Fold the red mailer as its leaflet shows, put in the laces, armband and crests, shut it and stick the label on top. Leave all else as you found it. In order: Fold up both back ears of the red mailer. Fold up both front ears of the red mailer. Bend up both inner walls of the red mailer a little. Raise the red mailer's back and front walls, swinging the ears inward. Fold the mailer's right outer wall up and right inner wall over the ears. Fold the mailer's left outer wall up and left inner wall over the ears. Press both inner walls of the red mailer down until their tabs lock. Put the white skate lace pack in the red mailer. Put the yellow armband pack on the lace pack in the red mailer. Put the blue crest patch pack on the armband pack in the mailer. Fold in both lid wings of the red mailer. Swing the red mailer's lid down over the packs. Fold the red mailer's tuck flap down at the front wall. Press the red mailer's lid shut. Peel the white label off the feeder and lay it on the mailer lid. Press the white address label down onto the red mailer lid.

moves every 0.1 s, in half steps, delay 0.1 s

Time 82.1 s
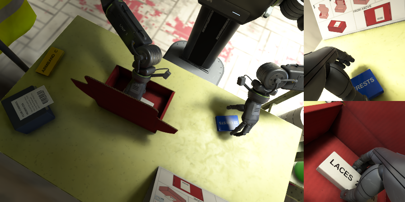C570 R500677314500600500457500410040t513509605i517562606m503562606r490562602l477557592e472621400 L586667295469595499496500600080t513509603i518413605m503412605r489412602l476413586e674619319

Rt500499500i500501500m500502500r500502500l500502500
Rt500499500i500502500m500502500r500503500l500503500
Rt500498500i500503500m500503500r500503500l500503500
Rt500495500i500508500m500508500r500507500l500507500
Rt500491499i500515499m500515499r500512500l500517499
Rt500488500i500521498m500521499r500516500l499521497
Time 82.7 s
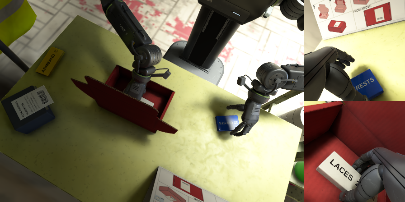C570 R500677314500600500457500410048t513506605i518567606m503566606r490566602l477562592e472622400 L586667295469595499496500600080t513509603i518413605m503412605r489412602l476413586e674619319

Rt500487499i500514499m501525497r500514500l500518495
Rt500493500m501519498r500511500l500510496 L500498502
Ri500502501m500504500
Rm500495501
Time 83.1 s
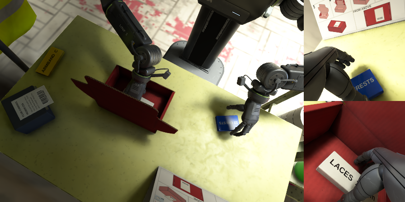C570 R500677314500600500457500410081t513492604i518586605m504593604r490584603l477583588e472622400 L586667295469595499496500600080t513509603i518413605m503412605r489412602l476413586e674619319

R500496502m500492501
R500494502m500495501
R500486502
R500476502
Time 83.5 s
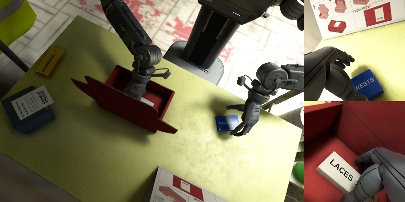C570 R500677314500600500457500410081t513492604i518587605m504587605r490587603l476585587e472621400 L586667295469595499496500600080t513509603i518413605m503412605r489412602l476413586e674619319

R500458502
R500440502
R500420502
R496410504500504500500e496442498
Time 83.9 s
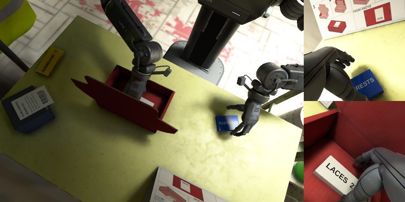C570 R500671314500600500457500410081t513492604i518587605m504586605r490587603l476585587e471619401 L586667295469595499496500600080t513509603i518413605m503412605r489412602l476413586e674619319

R482416520498516500500e491430513
R464430538496530498500e487422529
R441450556494540499500e483424548
R424466566494544497500e484428558
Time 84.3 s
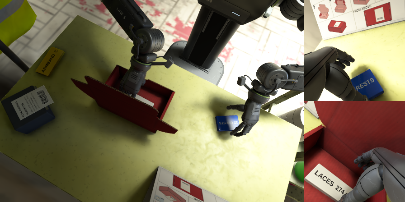C570 R498658316500600499450499413081t513492604i518587605m504586605r490587603l476585587e470609403 L586667295469595499496500600080t513509603i518413605m503412605r489412602l476413586e674619319

R409480570494546497500e483434570
R401488570494546497500e483460572
R394496569494548499500e483484572
R392502565494548499500e483504570
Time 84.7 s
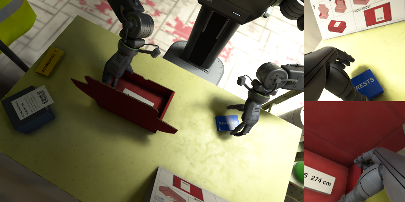C570 R484654326501600494430497429081t513492604i518587605m504586605r490587603l476585587e467598414 L586667295469595499496500600080t513509603i518413605m503412605r489412602l476413586e674619319

R388506562492548499500e486512564
R385510560492546497500e488516562
R385512558492546497500
R385514554494546499500
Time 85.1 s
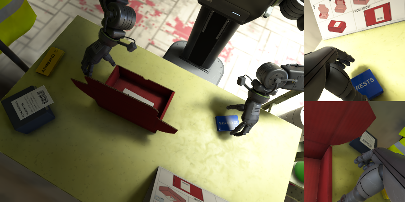C570 R466654336501599489413495450081t513492604i518587605m504586605r490587603l476585587e464600425 L586667295469595499496500600080t513509603i518413605m503412605r489412602l476413586e674619319

R385516552494548499500
R386518548494548499500
R388520545494548499500e498514518
R392520541492546499500e499510508
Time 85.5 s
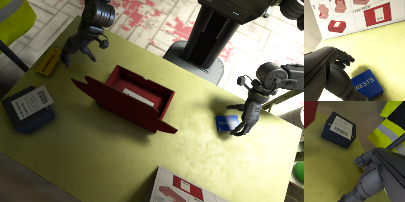C570 R446657344499599486403496475081t513492604i518587605m504586605r490587603l476585587e463603432 L585667295469595499496500600080t513509603i518413605m503412605r489412602l476413586e674619319

R395518539492546499500e500504496
R399520536494546497500e501506490
R405520534494546497500
R412522529494546499500
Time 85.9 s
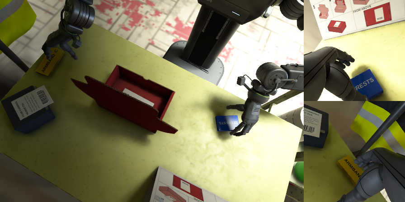C570 R428661350497598482400497501081t513492604i518587605m504586605r490587603l476585587e463604433 L585667295469595499496500600080t513509603i518413605m503412605r489412602l476413586e674619319

R428526525492546499500
R444532520494544499500
R465524514496530500500
R484514506498516500500
